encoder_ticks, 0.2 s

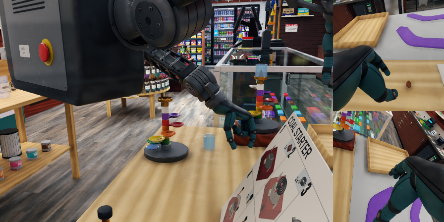R joints 18 138 -27 136 100 -25 35, 404 -399 339, 0 0 -100, 100 0 0, 96, tips 15 -12 123, 21 106 124, 4 106 125, -13 107 122. L joints 83 11 -111 102 42 -39 90, 403 -177 124, -21 -30 -93, -83 56 1, 22, tips 15 -21 124, 15 -72 125, 6 -43 74, -10 -40 66. Torso joints 421. Base. Camera -326 -595 437, 69 68 -25, 70 -71 -2
2250,3614,1738,3590,3183,1764,2451,96,15,-12,123,21,106,124,4,106,125,-13,107,122,2997,2172,787,3210,2528,1600,3073,22,15,-21,124,15,-72,125,6,-43,74,-10,-40,66,421,0,0,2048

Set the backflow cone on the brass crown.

2250,3613,1737,3590,3183,1765,2451,96,15,-12,123,21,106,124,4,106,125,-13,107,122,2911,2110,789,3115,2452,1606,3114,21,15,-22,124,15,-73,125,6,-43,74,-10,-40,66,421,0,0,2048
